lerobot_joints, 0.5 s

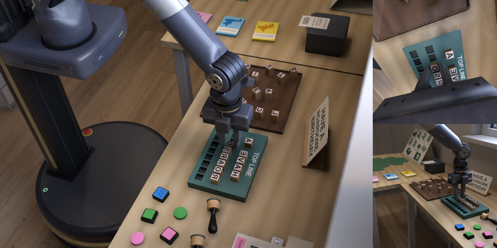R joints 17 67 63 1 49 74, 601 -160 49, 1 0 -100, 100 -1 1, 28. Torso joints 547. Base. Camera 850 -839 869, -33 62 -72, 92 37 -10
{"j1.pos": 16.6, "j2.pos": 67.0, "j3.pos": 63.1, "j4.pos": 0.5, "j5.pos": 49.4, "j6.pos": 73.6, "grip.pos": 25, "t1.pos": 547.4, "forward.pos": 0.0, "left.pos": 0.0, "turn_left.pos": 0.0}

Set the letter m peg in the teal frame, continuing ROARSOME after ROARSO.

{"j1.pos": 10.1, "j2.pos": 64.1, "j3.pos": 63.1, "j4.pos": 0.2, "j5.pos": 52.4, "j6.pos": 91.0, "grip.pos": 25, "t1.pos": 547.4, "forward.pos": -0.1, "left.pos": 0.0, "turn_left.pos": 0.0}
